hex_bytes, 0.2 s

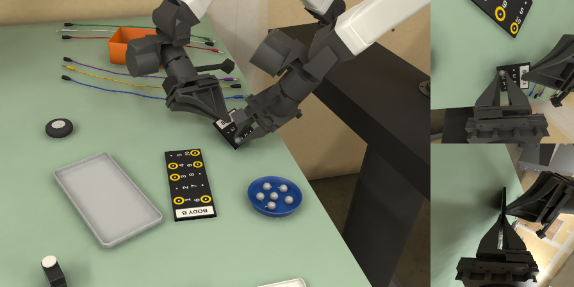R 37 529 782, 47 49 -73, 40 -86 -32, 5. L 65 538 731, -40 86 32, -64 -51 58, 13. Camera 563, 2 60 80, 100 -3 0

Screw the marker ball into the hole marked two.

800800800800800800FFF8007D67FA8027FE6D0A7B
